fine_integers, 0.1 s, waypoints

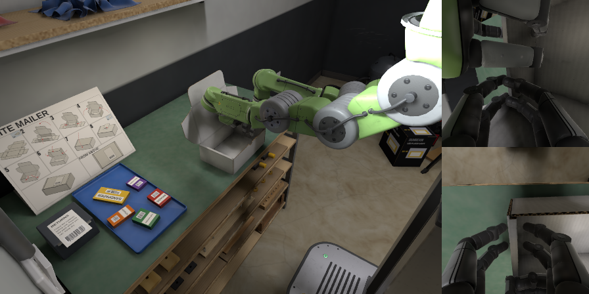R 584 -97 45, 17 0 -99, -1 100 0, 26, tips 18 -21 145, 18 21 146, -18 21 146, -18 -21 145. L 657 -85 78, 6 -67 -74, 6 74 -67, 0, tips 19 -13 138, 18 -21 149, -18 -17 151, -18 -9 139. Base. Camera 92 735 727, 49 -61 -62, -79 -61 -4
58383,-9720,4549,-135,29752,56,2575,1841,-2113,14534,1842,2062,14555,-1842,2061,14552,-1842,-2055,14536,65664,-8523,7810,530,28617,-11033,0,1897,-1305,13756,1842,-2070,14884,-1842,-1724,15050,-1842,-923,13860,0,0,0

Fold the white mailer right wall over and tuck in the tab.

58326,-9727,4458,-139,29778,63,3082,1841,-2360,14580,1842,2208,14578,-1842,2317,14607,-1842,-2308,14593,65264,-8525,6263,408,28824,-10789,0,1885,-700,14260,1842,-15,14106,-1842,896,13962,-1842,-702,14081,7,6,5
